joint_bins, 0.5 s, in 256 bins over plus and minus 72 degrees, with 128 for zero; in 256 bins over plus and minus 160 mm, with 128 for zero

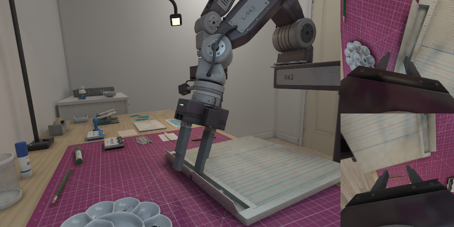R joints -2 35 110 0 34 -92, 424 -178 134, 0 0 -100, 100 6 0, 60. L joints -25 68 68 -20 30 -43, 580 -2 46, 32 4 -95, -94 -10 -32, 48. Torso joints 645. Camera 746 385 245, -31 -93 -18, -94 32 -5

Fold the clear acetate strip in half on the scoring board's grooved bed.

128 128 128 128 128 128 138 131 143 100 136 141 116 110 128
